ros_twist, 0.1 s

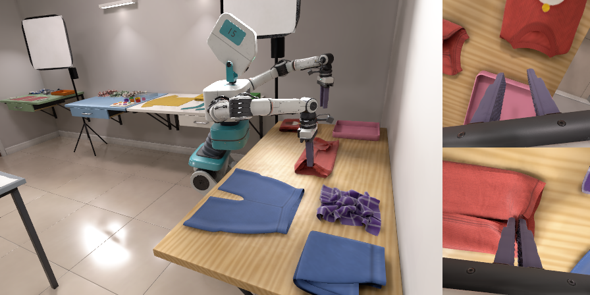R 473 -323 822, 8 -3 -100, -23 -97 1, 6. L 558 208 944, 0 0 -100, -27 96 0, 38. Base. Camera 415 -1455 1369, -27 89 -38, 96 26 -8

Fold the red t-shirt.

right_twist: {linear: {x: 0.007, y: 0.034, z: 0.118}, angular: {x: 0.00, y: 0.00, z: 0.00}}
right_gripper: {position: 0.007}
left_twist: {linear: {x: 0.000, y: 0.000, z: 0.000}, angular: {x: 0.00, y: 0.00, z: 0.00}}
left_gripper: {position: 0.038}
cmd_vel: {linear: {x: 0.000, y: 0.000}, angular: {z: 0.00}}
